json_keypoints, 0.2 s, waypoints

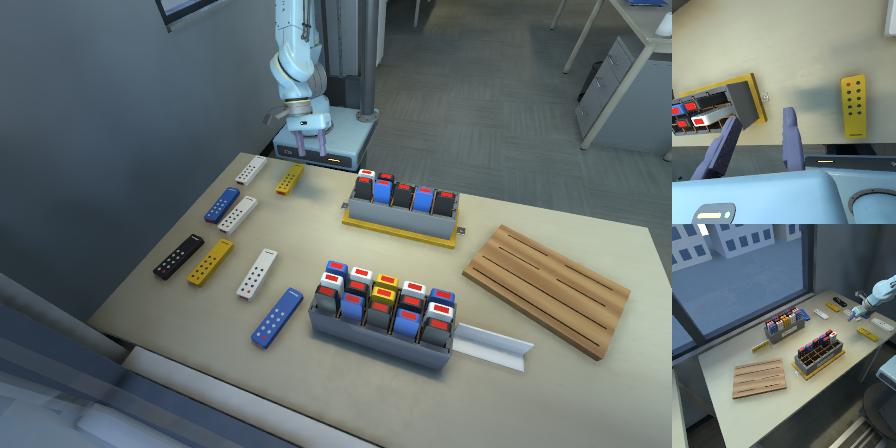R 421 148 168, 39 19 -90, -3 -97 -22, 50. Base. Camera 999 465 624, -61 -26 -75, -33 94 -5
{"arm": {"points": [374.3, 124.7, 276.3, 422.4, 182.0, 176.2, 420.1, 113.8, 160.5]}, "base": [0.0, 0.0, 0.000]}

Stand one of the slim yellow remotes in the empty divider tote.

{"arm": {"points": [398.2, 90.4, 276.5, 424.0, 141.8, 165.6, 420.2, 72.8, 154.8]}, "base": [0.0, 0.2, 0.000]}
